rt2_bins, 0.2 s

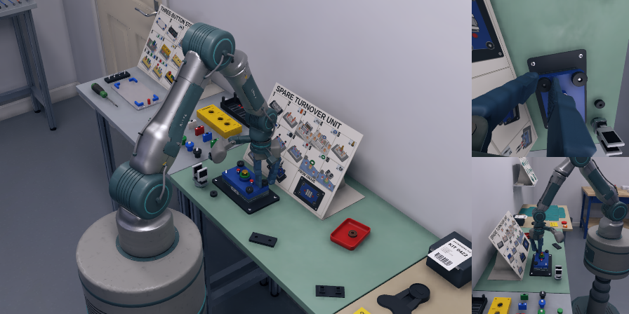R 514 4 926, -1 0 -100, -78 62 1, 22. Base. Camera -745 -1081 2218, 59 56 -58, 68 -74 -2

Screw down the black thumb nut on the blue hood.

0 131 130 128 128 127 36 254 128 128 128
